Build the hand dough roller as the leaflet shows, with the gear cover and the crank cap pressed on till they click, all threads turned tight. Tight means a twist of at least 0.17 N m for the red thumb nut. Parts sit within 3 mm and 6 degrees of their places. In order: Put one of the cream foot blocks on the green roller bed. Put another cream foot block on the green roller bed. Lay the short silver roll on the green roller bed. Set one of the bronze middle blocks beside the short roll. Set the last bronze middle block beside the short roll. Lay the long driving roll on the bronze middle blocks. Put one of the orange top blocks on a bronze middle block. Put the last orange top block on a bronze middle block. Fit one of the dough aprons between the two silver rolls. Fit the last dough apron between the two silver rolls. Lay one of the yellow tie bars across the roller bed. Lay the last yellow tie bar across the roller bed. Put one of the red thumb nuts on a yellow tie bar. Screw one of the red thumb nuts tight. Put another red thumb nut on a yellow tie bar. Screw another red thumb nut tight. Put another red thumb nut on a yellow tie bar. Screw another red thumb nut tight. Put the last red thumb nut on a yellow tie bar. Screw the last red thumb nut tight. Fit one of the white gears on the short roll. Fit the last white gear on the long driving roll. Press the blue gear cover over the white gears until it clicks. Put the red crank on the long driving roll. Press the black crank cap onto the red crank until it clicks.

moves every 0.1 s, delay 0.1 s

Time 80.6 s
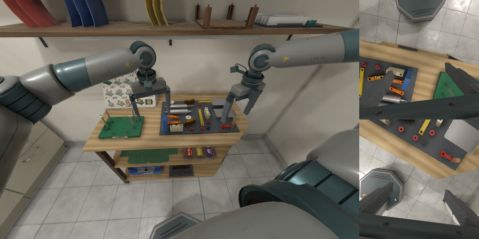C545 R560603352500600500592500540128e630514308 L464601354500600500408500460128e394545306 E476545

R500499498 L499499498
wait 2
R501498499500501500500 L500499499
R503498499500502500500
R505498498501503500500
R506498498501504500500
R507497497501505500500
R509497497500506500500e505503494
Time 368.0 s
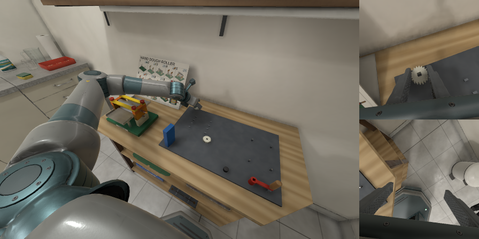C544 R633596250500600500529500404128e650558172 L522623406551571548573494432039e404561361 E529544

L430465499480488489500
L429466499478487488500
L429467498476486488500
L428469498475484488500
L427471498473483488500
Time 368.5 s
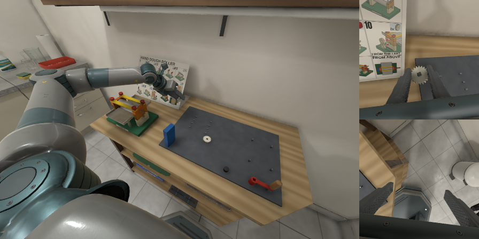C544 R633596250500600500529500404128e651558173 L493608406556575536580464452039e378556346 E529544

L426474498471483488500
L426476499470483489500
L425479499470482490500
L424481499469482492500
L423483498469482493500
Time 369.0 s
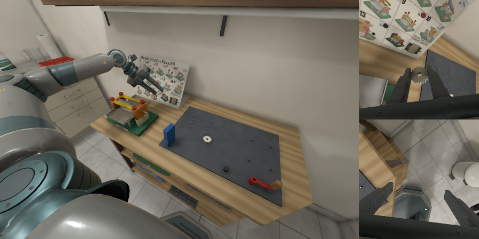C544 R633595250500600500529500404128e651558173 L461598406561577519578438495039e362554331 E529544

L423485498469482493500
L423487499470482494500
L422489499470483496500
L422490499471484497500
L422491499472485498500
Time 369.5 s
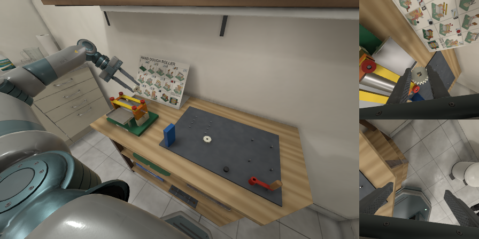C544 R633595251500600500529500404128e651558173 L428591406567574501566440544039e357554325 E529544

Re501501502 L425498499474487499500e514495517
L430509499476488500500e520495523
L442526499478490500500
L457543499481491501500
L474549498485493502500
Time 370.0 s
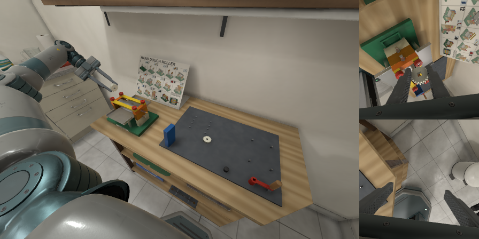C544 R633596251500600500529500404128e651559173 L396593406571570487553461575039e362553331 E529544

L488544498489495502500
L496530498494497502500
L499515498
hold
hold
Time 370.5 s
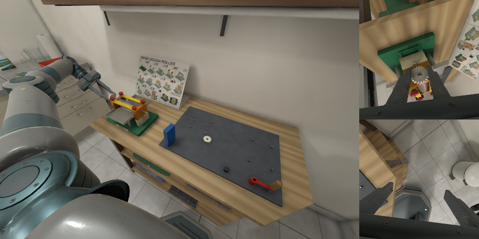C544 R633595250500600500529500404128e651559173 L390609406571568481547474584039e368558338 E529544

hold
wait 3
L502498499
hold
hold
hold
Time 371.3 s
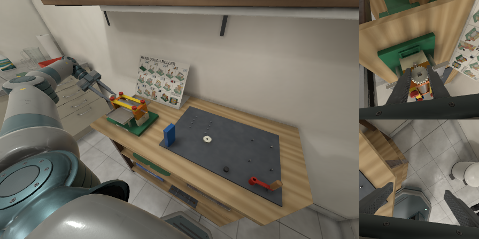C544 R633595250500600500529500404128e651559173 L390609406570569482547474584039e368558338 E529544

L501507498502500499500
L502516498504500497500
L503525497506500495500
L503528498507500495500
L504524497506500496500
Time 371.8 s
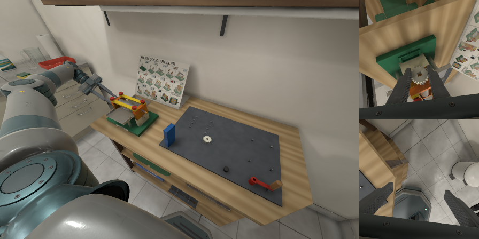C544 R633595250500600500529500404128e651559173 L391615406573567485546468583039e367560336 E529544

L506517497505500498500
L507509496
L508504495
L509501494
L508499494
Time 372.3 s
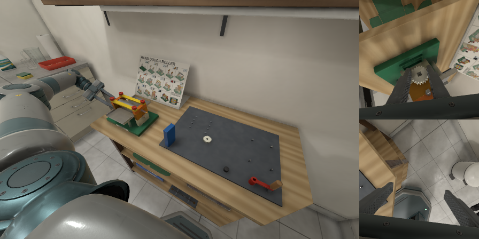C544 R633595250500600500529500404128e651559173 L393622405575565488546463581039e363561332 E529544

L505498496
L503498497
hold
hold
hold
L503499497
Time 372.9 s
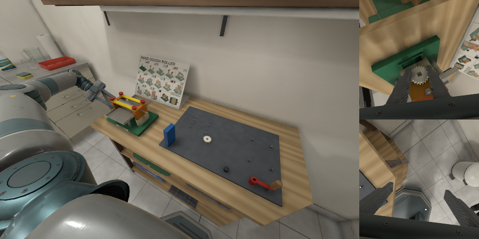C544 R633595251500600500529500404128e651559173 L395622404575565488545463581039e361561330 E529544

L505499496
L507499495
L506498495
L505498496
hold
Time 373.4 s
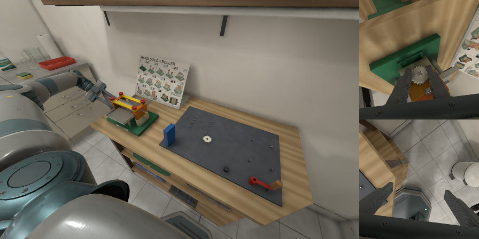C544 R633595251500600500529500404128e651559173 L397622403575565488546463581039e360560328 E529544

hold
hold
L501499499500500500513
hold
hold
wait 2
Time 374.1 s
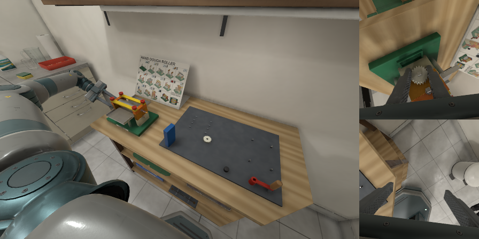C544 R633595251500600500529500404128e651559173 L398622402575565488546463581041e360560328 E529544

L500498499
L496494499
L491486500
L488471501
L491453501
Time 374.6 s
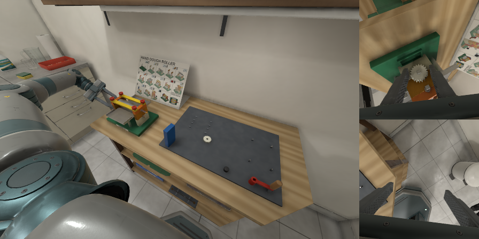C544 R633595251500600500529500404128e651559173 L396620402575565488545463581052e360560328 E529544

L496438499
L502429497
L513432493502503499500
L528441487507508499500
L545456480512514498500
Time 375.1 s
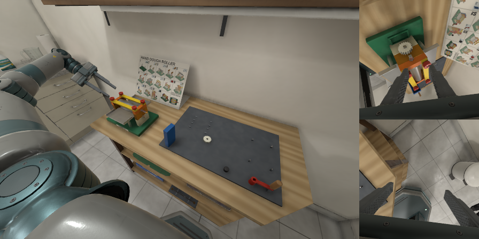C544 R633595251500600500529500404128e651559173 L397593402575565488547462580052e358556326 E529544

L558470475517520498500
L565483471521525497500
L569493470524529496500
L571500469526532495500
L571505469527534494500
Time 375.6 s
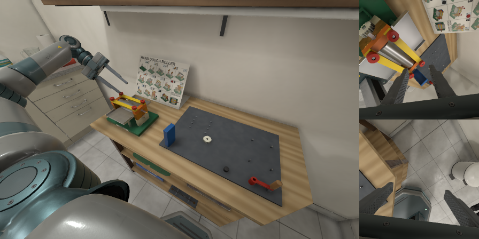C544 R633595251500600500529500404128e651559173 L422584391571568483567442546052e355554322 E529544

L571508468528537493500
L570511469529539492500e513500517
Re501498500 L569514469530540490500e516499521
L568517470530541489500e520500524
L568519470529542488500e524503527
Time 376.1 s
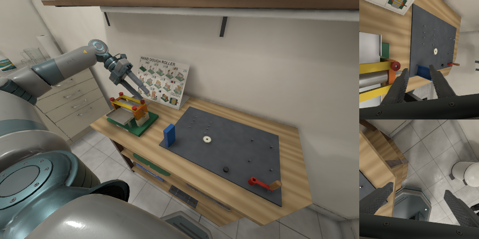C544 R633596251500600500529500404128e651559173 L452589378566570474567429478052e358555327 E529544

L567521470529542487500e529504531
L566524471528542486500e531505533
L565525471527542485500
L565527471526542484500
L565529471525540484500
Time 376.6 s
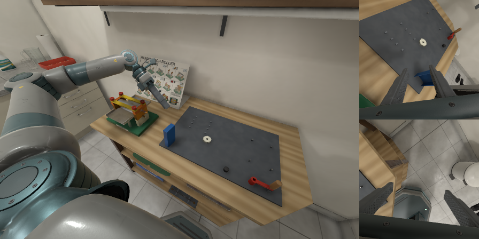C544 R633596251500600500529500404128e651559173 L481598366560571463519443420052e370556340 E529544

L564530471524539483500
L563531472522537483500e551518533
L563531473520535484500
L563532473518532484500
L561532474516528485500
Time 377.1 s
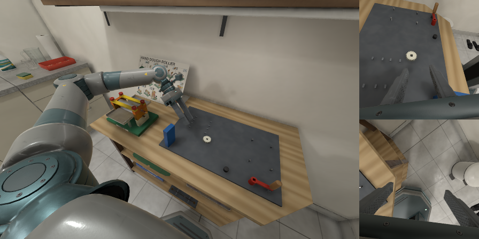C544 R633596250500600500529500404128e651559173 L509612354553572455458476413052e390563354 E529544

L557530475513524487500
L548525479510518490500
L535518485507512493500e536514510
L521511491504506496500e520508505
L509505496e511501503
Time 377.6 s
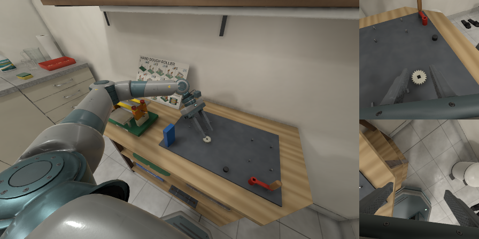C544 R633596250500600500529500404128e650559173 L530623345550571450431498428052e412573362 E529544

Le504501501
L500499499500500499500
hold
hold
hold
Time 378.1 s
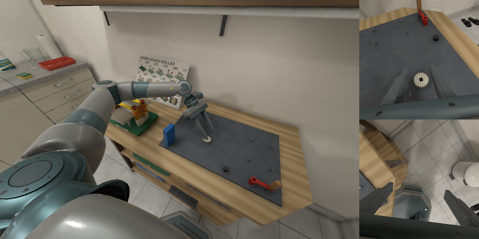C544 R633595250500600500529500404128e650559173 L532624344550571450430500429052e414574363 E529544

hold
L498499500
L497499500
L497500500
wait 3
L499506500500500500510
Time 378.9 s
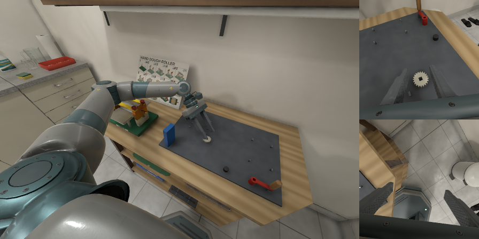C544 R633595250500600500529500404128e650559173 L532624344550571450430500429052e414574363 E529544

L499513500
L499519499
L499521499
L499519499
L499516500501500500500
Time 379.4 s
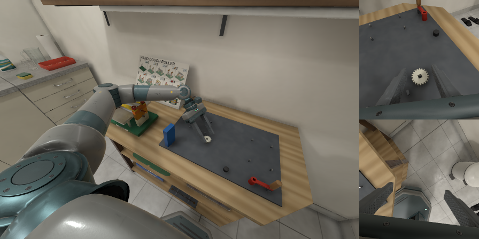C544 R633595250500600500529500404128e650559173 L532631344550570450430500429062e414577362 E529544

L499509500
hold
hold
hold
L499499500500500500460
L499499500500500500460
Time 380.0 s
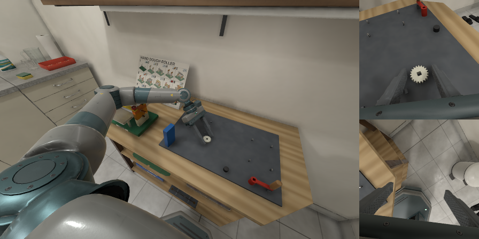C544 R633595250500600500529500404128e650559173 L532634344550571451430500429062e414579362 E529544

L499499500500500500460
L499499499500500500461
L499498499
L499489499
L498477500499499501500
L492460503497494503500
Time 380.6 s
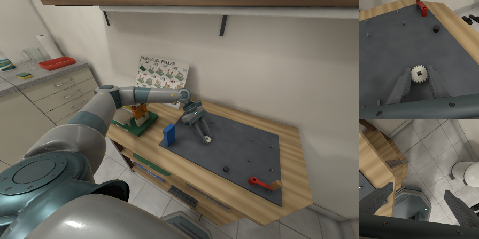C544 R633595250500600500529500404128e650559173 L532633344550571450430500429039e414578362 E529544

L483449507494488506500e483470500
L467448514490482509500e467467494
L452454520487479512500
L440463524485475513500
L435468526483472515500
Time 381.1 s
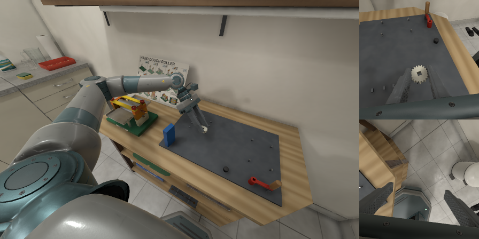C544 R633596250500600500529500404128e650559173 L522615349552571453445486418039e404567360 E529544

L433471527482470516500
L434472527480468516500
L434472528479466516500
L433473528477464516500
Re501501503 L432475528476463517500e462485470
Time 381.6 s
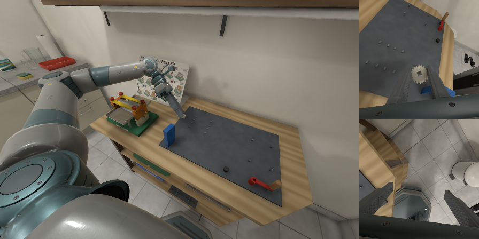C544 R633596250500600500529500404128e651559173 L494602361556571459493454411039e381559349 E529544

L432477528475463517500
L432479528474462516500
L432481529474461515500
L431484529473461515500
L431486529473462514500
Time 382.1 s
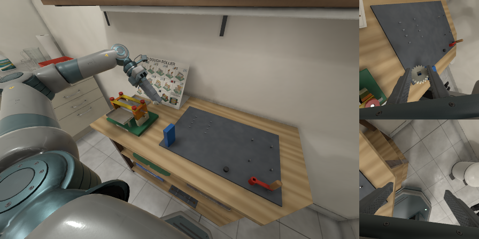C544 R633596250500600500529500404128e651559173 L465592374561571465550431448039e366554335 E529544

L430489529473462513500
L430491529473463512500
L430494530473464511500
L430496530473465510500
L429498530474467509500
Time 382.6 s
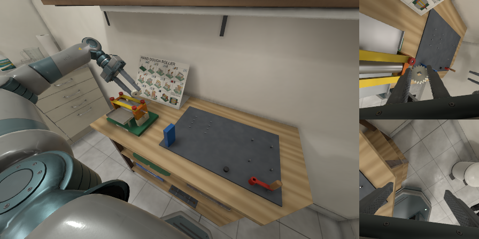C544 R633595251500600500529500404128e651559173 L434587387566570472575435514039e359554327 E529544

L429499529476469509500
L430502529478472508500
L432507528479474507500e519495521
L440517525481477506500e524495526
L451527521484481505500
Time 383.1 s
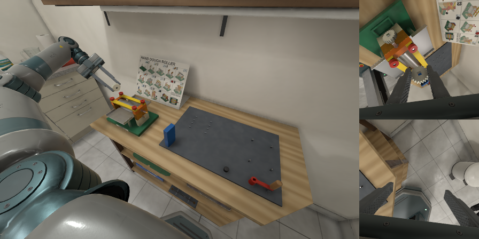C544 R633596251500600500529500404128e651559173 L404587400570568478561459567039e362554331 E529544

L468530514489487504500
L484527507494492503500
L494518502497496502500
hold
hold
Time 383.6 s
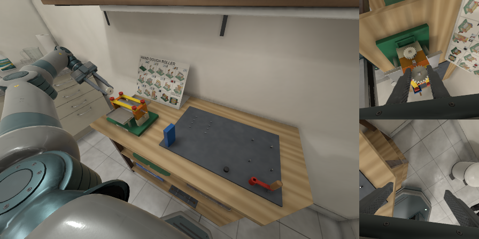C544 R633595250500600500529500404128e651559173 L390598406571568481547474584039e369554338 E529544

hold
hold
hold
hold
L503498498
hold
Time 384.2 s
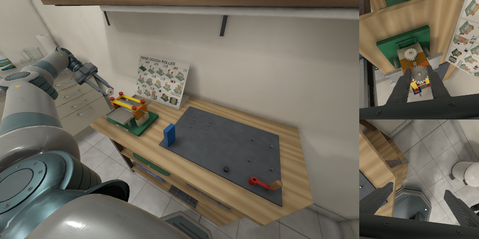C544 R633595250500600500529500404128e651559173 L390599406571568481547474584039e369554338 E529544

hold
hold
L501507498502500499500
L502516498505500498500
L503525497507500496500
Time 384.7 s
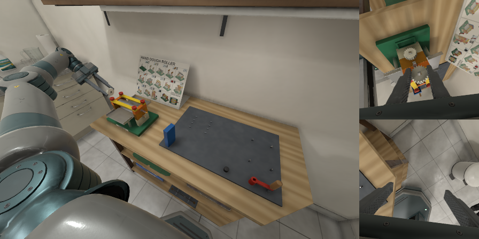C544 R633595250500600500529500404128e651559173 L390599406571568481547474584039e368555337 E529544

L503528497508500495500
L504524497507500496500
L505517496505499497500
L507509495
L508504494
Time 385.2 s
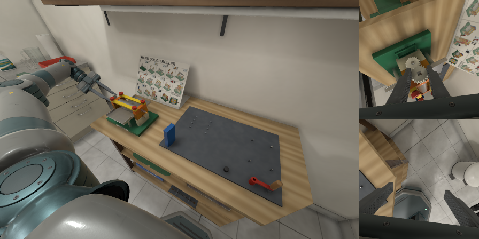C544 R633595250500600500529500404128e651559173 L392610405575565487546463581039e363558331 E529544

L509501494
L508499495
L506498496
hold
hold
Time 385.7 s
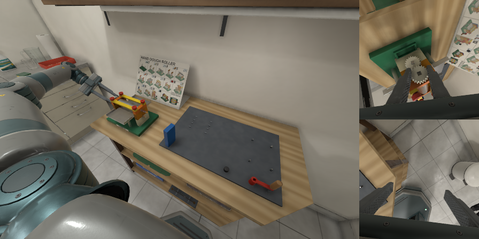C544 R633595251500600500529500404128e651559173 L395611404575565489545462581039e359558328 E529544

hold
L500499499
hold
L503499498
L505499496
L507499495
L507499495
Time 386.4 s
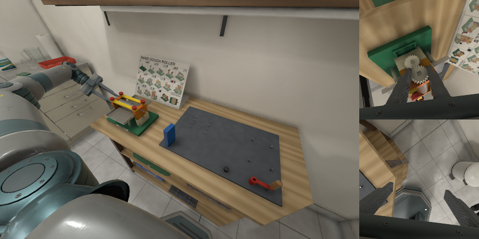C544 R633595251500600500529500404128e651559173 L397611403575565488545463581039e359558327 E529544

L505499496
hold
L502499498500501500500
hold
hold
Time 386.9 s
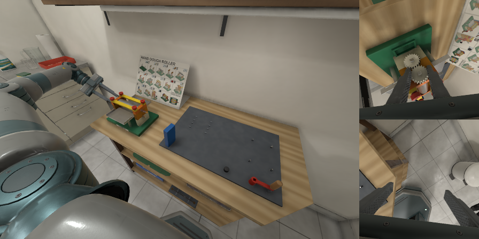C544 R633595251500600500529500404128e651559173 L398611402575565489545462581039e358558326 E529544

L502499498500500500513
hold
hold
hold
L500497499
L495490499
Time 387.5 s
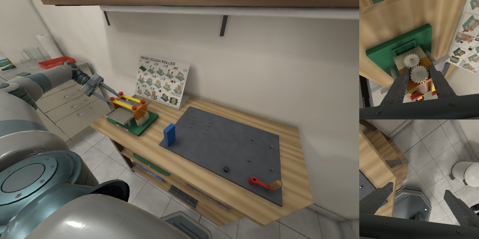C544 R633595251500600500529500404128e651559173 L398611402575565488545462581052e358558326 E529544

L490480500
L489466500501500503500
L494454499501500505500
L508451491501500508500
L522454482501500509500
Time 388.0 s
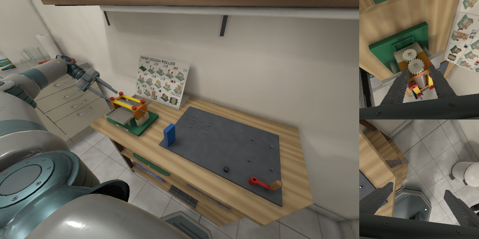C544 R633595250500600500529500404128e651559173 L395602402573567489546463581052e358556325 E529544

L538464471501500511500
L548473464502500512500
L555481459502500514500
L557486457502500515500
L558492457502500516500
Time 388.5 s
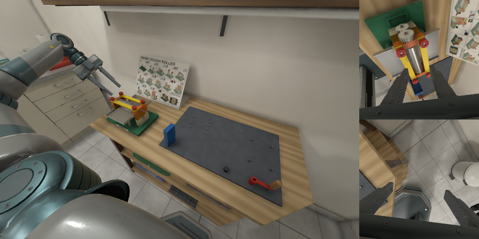C544 R633595251500600500529500404128e651559173 L410587391560579491552470580052e351554317 E529544

L558497457502500516500
L558502458502500517500
L558505458502500517500
L559508458502500517500
Re501500501 L558511458501500516500e531491542
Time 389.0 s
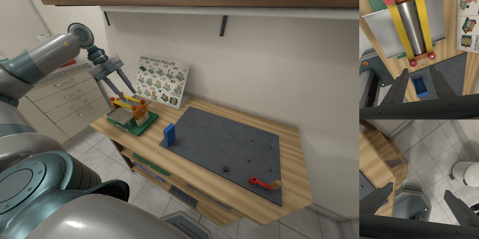C544 R633595251500600500529500404128e651559174 L435586373538592495557481580052e353553320 E529544

L558513458501500516500e539488547
Re501498499 L557515459501500515500
L557516459502500515500
L557517460502500513500
L555516461501500511500
